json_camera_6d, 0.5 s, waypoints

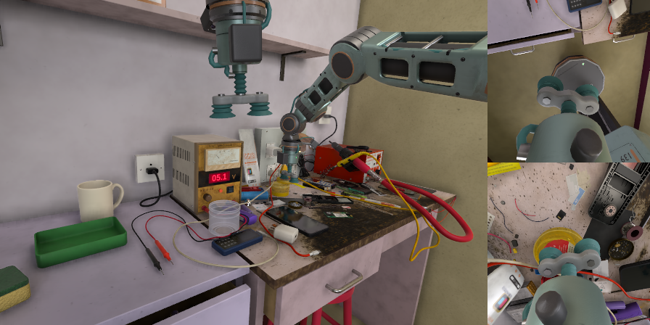R 154 59 896, -4 97 22, 55 20 -81, 0. L -3 -60 333, 3 94 33, 98 -10 17, 40. Camera 298, 4 -98 -21
{"right": {"position": [0.154, 0.059, 0.896], "rotation": [0.834, -0.095, 0.544, 0.551, 0.205, -0.809], "gripper": 0.000}, "left": {"position": [-0.003, -0.060, 0.333], "rotation": [-0.196, -0.316, 0.928, 0.980, -0.095, 0.175], "gripper": 0.040}}

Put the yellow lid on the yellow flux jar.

{"right": {"position": [0.147, 0.068, 0.898], "rotation": [0.834, -0.092, 0.544, 0.551, 0.200, -0.810], "gripper": 0.000}, "left": {"position": [-0.003, -0.060, 0.333], "rotation": [-0.197, -0.315, 0.928, 0.980, -0.096, 0.175], "gripper": 0.040}}
